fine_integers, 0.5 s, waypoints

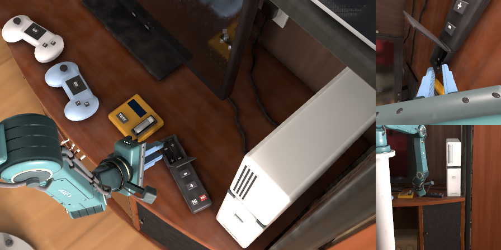R 548 -138 35, 82 5 -58, -50 -45 -74, 17. Camera 297 -433 1008, 32 28 -91, 74 -67 6
54796,-13820,3485,-20668,12311,-10287,1686

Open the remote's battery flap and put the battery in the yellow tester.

50787,-14060,11216,-20670,12310,-10286,6045
